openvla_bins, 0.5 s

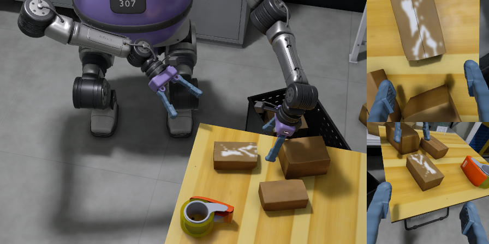R 8 -55 1847, 67 74 -4, -66 57 -49, 100. L 254 61 1801, -31 62 72, 2 -75 66, 100. Camera 2042, 0 -65 -76

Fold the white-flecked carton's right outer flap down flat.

128 128 128 128 128 128 255 131 120 119 128 128 128 255
